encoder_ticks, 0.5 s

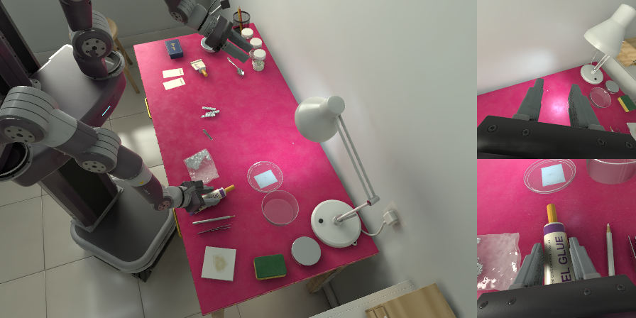R joints -25 63 65 38 -36 -38 -169, 474 97 29, 45 61 -65, 80 -60 0, 40. L joints 48 3 34 122 -49 -44 -158, 428 421 396, 85 16 -50, 21 -98 4, 40. Torso joints 808. Camera 756 -338 1113, -21 48 -85, 89 45 3
1758,2764,2784,2484,1640,1620,126,40,2592,2077,2434,3432,1492,1548,248,40,808

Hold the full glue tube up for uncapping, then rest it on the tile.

1812,2673,2792,2560,1469,1549,175,34,2592,2111,2391,3460,1483,1530,569,41,808
